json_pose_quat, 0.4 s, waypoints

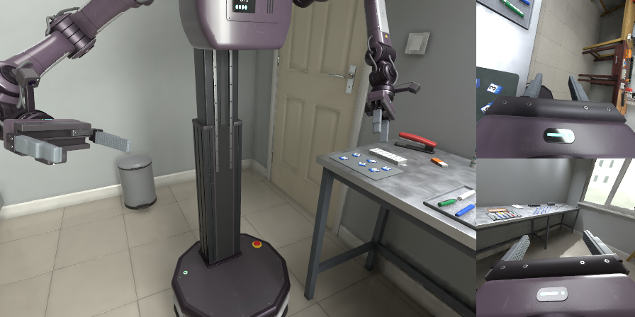R 357 -423 265, 80 59 -7, 59 -77 24, 110. L 335 331 164, 48 -50 -72, 5 -80 60, 53. Base. Camera 794 -415 417, -80 45 -40, 49 87 1
{"right": {"position": [0.357, -0.423, 0.265], "rotation": [0.132, -0.662, -0.311, -0.669], "gripper": 0.110}, "left": {"position": [0.335, 0.331, 0.164], "rotation": [0.300, 0.921, 0.103, 0.228], "gripper": 0.053}, "base": [0.000, 0.000, 0.000]}

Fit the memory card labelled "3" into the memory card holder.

{"right": {"position": [0.356, -0.423, 0.265]}, "left": {"position": [0.319, 0.368, 0.144], "rotation": [0.248, 0.930, 0.240, 0.124], "gripper": 0.044}}
